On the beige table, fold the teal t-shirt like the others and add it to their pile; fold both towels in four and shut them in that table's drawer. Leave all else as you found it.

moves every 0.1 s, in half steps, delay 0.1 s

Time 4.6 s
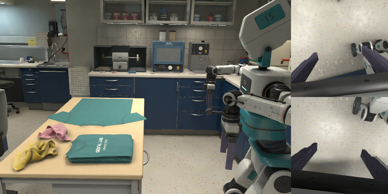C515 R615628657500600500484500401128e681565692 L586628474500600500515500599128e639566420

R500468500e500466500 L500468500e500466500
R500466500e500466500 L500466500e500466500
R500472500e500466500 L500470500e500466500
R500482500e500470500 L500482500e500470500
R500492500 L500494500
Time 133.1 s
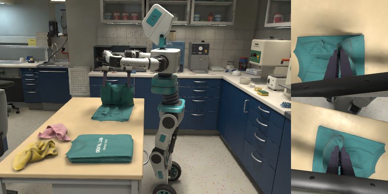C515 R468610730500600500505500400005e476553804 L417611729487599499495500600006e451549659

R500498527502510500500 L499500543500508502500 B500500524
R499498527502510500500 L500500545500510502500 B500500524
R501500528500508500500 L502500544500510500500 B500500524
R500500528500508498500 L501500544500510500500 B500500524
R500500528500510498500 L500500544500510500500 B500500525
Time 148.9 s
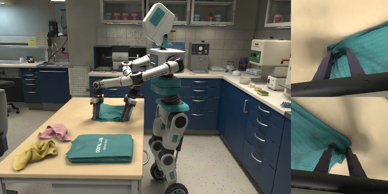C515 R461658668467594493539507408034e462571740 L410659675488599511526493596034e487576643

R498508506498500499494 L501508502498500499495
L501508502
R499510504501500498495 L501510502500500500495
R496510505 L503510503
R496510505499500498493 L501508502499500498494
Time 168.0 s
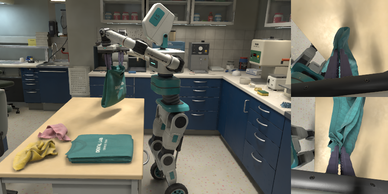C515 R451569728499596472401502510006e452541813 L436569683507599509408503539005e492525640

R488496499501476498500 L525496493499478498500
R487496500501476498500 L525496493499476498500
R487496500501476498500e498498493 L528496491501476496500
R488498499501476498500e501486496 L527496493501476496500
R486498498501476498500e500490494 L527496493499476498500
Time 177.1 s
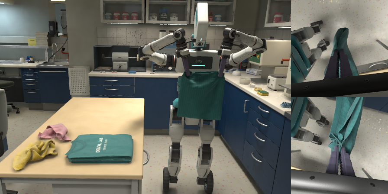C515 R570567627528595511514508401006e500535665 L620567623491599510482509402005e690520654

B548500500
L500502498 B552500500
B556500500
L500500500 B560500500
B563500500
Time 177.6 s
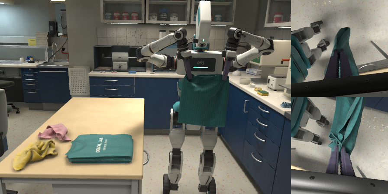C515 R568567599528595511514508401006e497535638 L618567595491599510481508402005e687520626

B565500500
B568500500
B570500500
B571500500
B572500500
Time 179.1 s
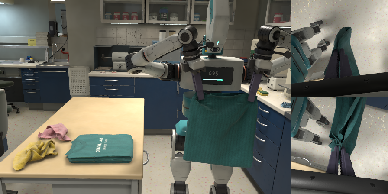C515 R559567487528595512514508401006e489535526 L609567483491599510481509402005e679520515

B546501500
B541500500
B536499500
B531500500
B525500500
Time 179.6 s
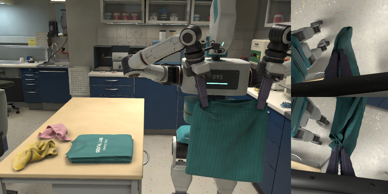C515 R557567464528595512514508401006e487535502 L607567460491599510481509402005e677520490

B518500500
B512500500
B507500500
B502500499
B500500494
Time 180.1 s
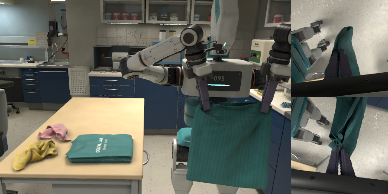C515 R557567456528595512514508401006e486535492 L607567452491599510481509402005e676520481

B500500487
B500500479
L498500498 B500500472
B500500465
B500500459
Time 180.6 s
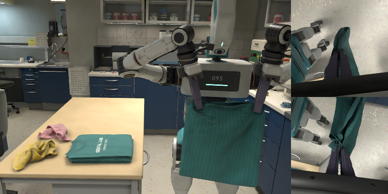C515 R549567459529595510506508401006e482535499 L599567451492599511474509404005e671520476

R498500500 B500500453
L498500500 B500500448
B500500442
L498500501500502500500 B500500437
R499500503 B500500433
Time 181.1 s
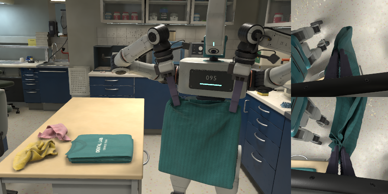C515 R529567470530595504486508401006e472536520 L576567452495599512456509411005e653520462

B500500429
R500498500500502500500 B500500426
R500498500500502500490 B500500423
B500500420
B500500419
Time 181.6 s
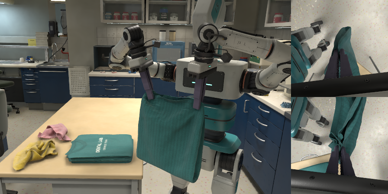C515 R506567491530595495459508409006e465536555 L546567460499599514432509427005e623520449

B500500418
B500500417
B500500417
B500500419
B500500420
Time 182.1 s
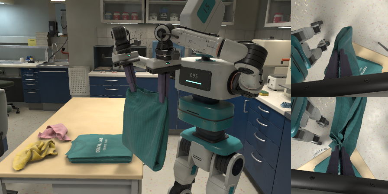C515 R488567521527595485432508427005e469536594 L516567479503599513413509452005e586520444

B500500422
B500500425
B500500428
B500500431
B500500435
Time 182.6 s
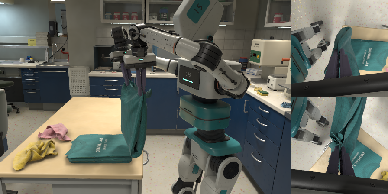C515 R480567552522595478414508449005e484536628 L496567504507599512403509479005e552520451

B500500441
B500500446
B500500451
L502498498 B500500457
B500500464
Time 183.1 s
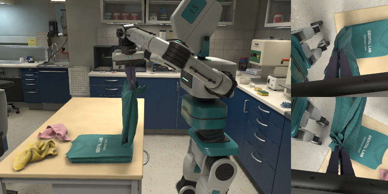C515 R481567576516595474405508469005e502536650 L486567526509599510400509501005e528520462

R500500498 B500500470
L500500498 B500500477
B500500484
R500500498 L500500498 B500500491
hold
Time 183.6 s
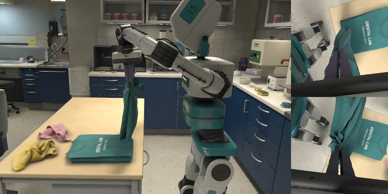C515 R483567586514595473403508478005e512536659 L483567535510599509401509510005e518520469

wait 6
R500500500
hold
hold
hold
R498504486500498500500 L504504486500498500500
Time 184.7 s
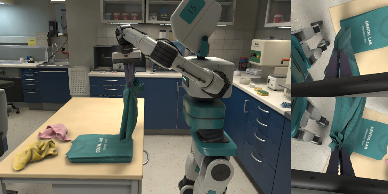C515 R483567586514595473403508478005e512536659 L483567535510599509401509510005e517520469

R498508474500496498500 L510510474500496498500
R498512470502494498500 L508514468500496498500
R496514474 L506514472500498498500
R496518480500496500500 L504516482500496498500
R498520486500494498500 L502518488
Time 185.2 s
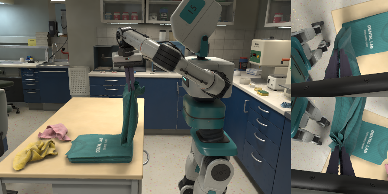C515 R482571579516595474404509473005e509537654 L485571529511599510401510506005e520523462

R496522492 L498522492500498498500
R494524496500500498500 L496524494500500496500
R492528498500500496500 L492528498
R490532500 L490532500498500498500
R486532500502500498500 L488532500498500498500
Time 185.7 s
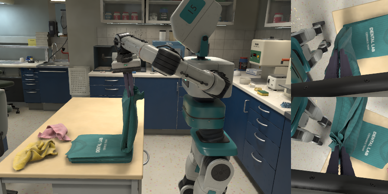C515 R480577578520595475405512471005e507539652 L484577527513599510401512505005e519526461

R486530500502500498500 L486530500500502496500
R484526498 L482526498
R478524498500498498500 L478524498500500498500
R474522498 L476522498
R470522498502500498500 L472522498500500498500
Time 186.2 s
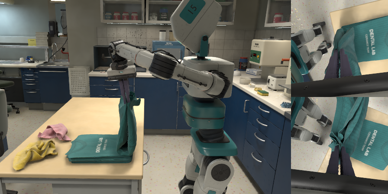C515 R475585577522594476406514470005e506543650 L479585527515598509401515505005e516530463

R468520498502500498500 L468522498
R466522500 L466522498500500498500e488506518
R466522500500500498500 L468522498
R466522498500498498500 L468522498500500498500
R466524496 L468524498
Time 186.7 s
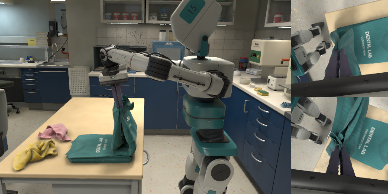C515 R466591577524594476406517470005e503546644 L470591526517598509402517505005e512532467

R466528496 L468526498
R466528498 L468528498
R466528498 L468528498500498502500
R466530496 L466528498
R466530496 L466530496
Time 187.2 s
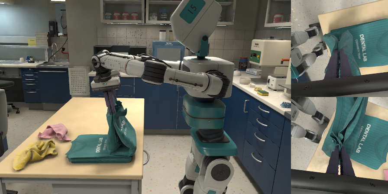C515 R457599576525594477406517469005e501548635 L461598526518598510402517504005e509537473

R464530498 L466532496
R466530498 L468530496
R480518498 L480518498
hold
R500500500 L502500500
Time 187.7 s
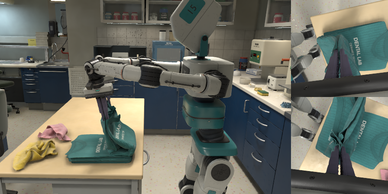C515 R450605575525594477406517469005e500550625 L454605525518598510402517504005e506542478

R500500500500500500500
L500500500
hold
hold
hold
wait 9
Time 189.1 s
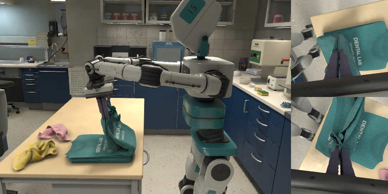C515 R450605575524594477406517469005e500550625 L454605525517598510402517504005e506542478

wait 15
R504500500 L504500500 B501500500
R506500500 L506500500 B503500500
R508500502 L508500500 B505500500
R512500500 L512500500500500498500 B506500500
R516500500 L516500500 B508500500
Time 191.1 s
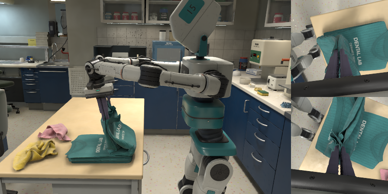C515 R450605575524594477406516469005e499551627 L454605525517598510402517504005e505541477

R518498500 L518498500 B509500500
R520500500 L518500500e510492482 B510500500
R522500500 L522500500e510490482 B511500500
R524500500 L526500500 B512500500
R526500500 L526500500 B513500500
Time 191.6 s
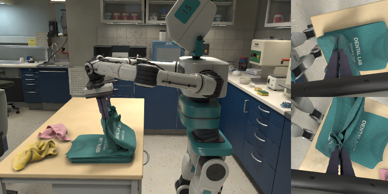C515 R450605575524594477406516469005e494552634 L454605525517598510402517504005e502540473

R528500500500500498500 L528500500 B514500500
R530500500 L530498500 B515500500
R532500500 L530498500 B515500500
R532500502 L530500500 B516500500
R532500502 L532500500 B516500500
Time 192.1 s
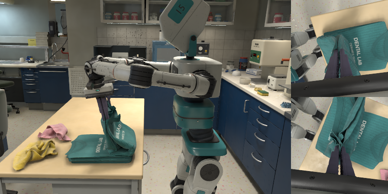C515 R450605575525594477407517469005e488553641 L454605525518598510402517504005e497539467

R530500500 L532500500 B516500501
R532498500 L534500500 B516500501
R534498500 L534500500 B517500500
R532500500 L532500500 B516500500
R530500500e506494516 L530500500 B516500500
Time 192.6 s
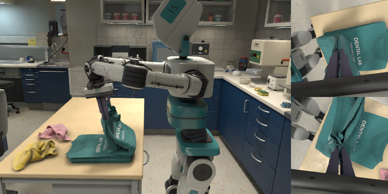C515 R450605575524594477407517469005e481554647 L454605525517598510402517504005e491539461

R530500500 L530500500e512494484 B515500500
R528500500 L528498500e512488486 B514500500
R528500500 L528500500 B514500500
R526498500 L526500500 B513500500
R522500500 L522500498 B512500500
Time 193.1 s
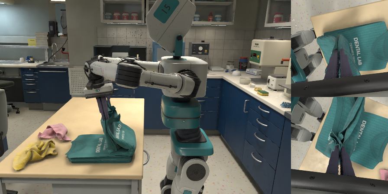C515 R449605575525594477407517468005e474553652 L454605525518598510402517504005e485538457

R522500500 L522498500 B511500500
R520500500 L520500500 B509500500
R516500502 L516500500 B508500500
R514500502 L514500500 B507500500
R510498500 L510500500 B506500500
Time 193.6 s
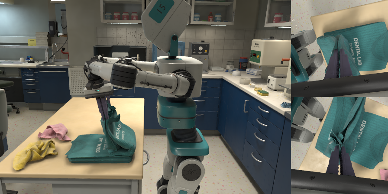C515 R449605575525594477407517468005e470553655 L454605525518598510402517504005e482538455

R508500500 L506500500 B504500500
L506498500
R502500500 B501500500
hold
hold
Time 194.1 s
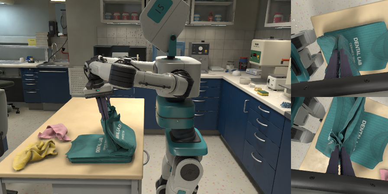C515 R449605575525594477407517468005e468554656 L454605525518598510402517504005e480538454

hold
hold
hold
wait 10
R484506500500500498500 L484506500500500498500
R466514498502500496500 L466514500500500496500
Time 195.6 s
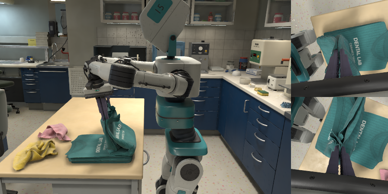C515 R449605575525594477407517468005e468554656 L453605525518598510402517504005e480538454

R460518498502498496500 L460520498500500496500
R462520500502498496500 L460520498500502496500
R464520500 L462520500500502496500
R464522498502500498500 L464522500500500496500
R464524498502498496500 L464524498500500496500
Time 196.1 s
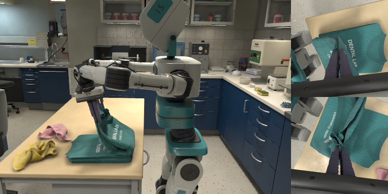C515 R439610575529593478408521468005e465556649 L443610524522597510403522505005e475541459

R464526500 L464526498
R464528500 L464528498
R464530500 L466530498
R464532498 L466534498500500502500
R464536498500502504500 L464536498500500504500
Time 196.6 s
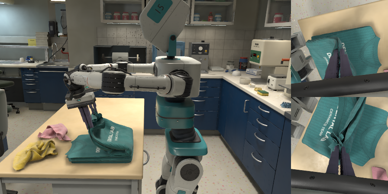C515 R429617574531593479409523467005e463559640 L434617524524597510403524504005e471546465

R466538500 L466538498
R468538502 L468538498e490512522
R470540500500500502500 L470540498500500504500
R474540498500502504500 L474536498
R478536498 L478536498
